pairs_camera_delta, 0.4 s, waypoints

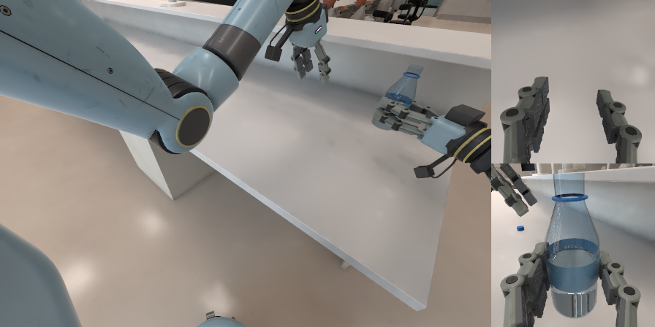R 328 -131 443, -40 -62 67, 91 -28 29, 48. L 175 -227 499, 43 44 79, 54 58 -62, 52. Camera 343, 0 -72 -69

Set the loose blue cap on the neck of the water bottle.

R: position x=+0 y=+0 z=+0 rotation rx=+0.1 ry=+0.0 rz=+0.0 grip=-13 | L: position x=-122 y=-25 z=+105 rotation rx=-0.7 ry=-16.7 rz=-15.0
